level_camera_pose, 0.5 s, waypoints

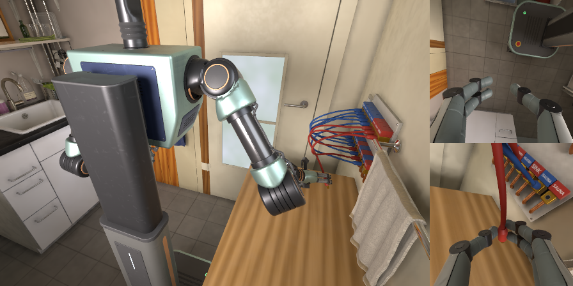R 470 631 735, 88 39 26, 46 -62 -64, 10, tips 0 -13 145, 12 13 147, -12 15 147. L -374 687 935, 0 100 0, -26 0 -97, 29, tips 0 24 146, 12 -23 147, -12 -23 146. Base. Camera 1523, -1 51 86, 100 2 0
R617658434588539526546438436010t500500500i500500500m500500500 L407672484500600500474500403029t500500500i500500500m500500500 B500500500

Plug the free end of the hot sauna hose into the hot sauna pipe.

R618657434589536529546432443000t500526485i500481490m500479491
